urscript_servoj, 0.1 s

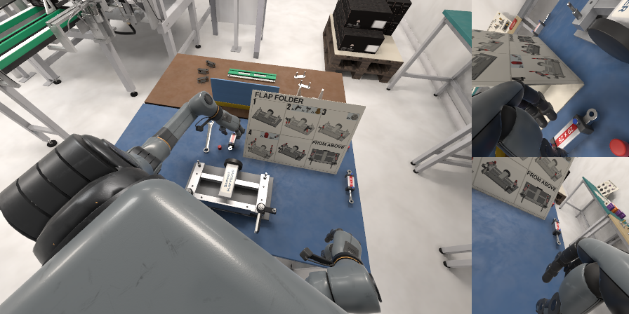R joints -33 28 -43 134 -30 -66 51, 321 -143 128, 0 -1 -100, 100 -8 0, 12, tips 17 27 124, 25 66 125, 6 44 74, -13 40 67. L joints 9 33 7 60 -108 67 76, 543 380 61, 22 9 -97, -39 92 0, 41, tips 17 -18 124, 26 -75 125, 6 -76 125, -13 -40 66. Torso joints 854. Base. Head 36 58. Camera 106 41 744, 43 31 -85, 59 -81 0
servoj([-0.5695, 0.4944, -0.7514, 2.3329, -0.5204, -1.1467, 0.8906]) # right
rq_move(224) # right
set_thumb([0.017, 0.027, 0.124]) # right
set_index([0.025, 0.066, 0.125]) # right
set_middle([0.006, 0.044, 0.074]) # right
set_ring([-0.013, 0.040, 0.067]) # right
servoj([0.1654, 0.5809, 0.1258, 1.0398, -1.8815, 1.1671, 1.3226]) # left
rq_move(145) # left
set_thumb([0.017, -0.018, 0.124]) # left
set_index([0.026, -0.075, 0.125]) # left
set_middle([0.006, -0.076, 0.125]) # left
set_ring([-0.013, -0.040, 0.066]) # left
set_torso([0.854])
set_base([0.000, 0.000, 0.0000])
set_head([0.6263, 1.0124])

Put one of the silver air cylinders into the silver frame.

set_index([0.025, 0.066, 0.124]) # right
set_ring([-0.013, 0.040, 0.066]) # right
servoj([0.1857, 0.5551, 0.1132, 0.9679, -1.8805, 1.1295, 1.2708]) # left
rq_move(146) # left
set_thumb([0.017, -0.017, 0.124]) # left
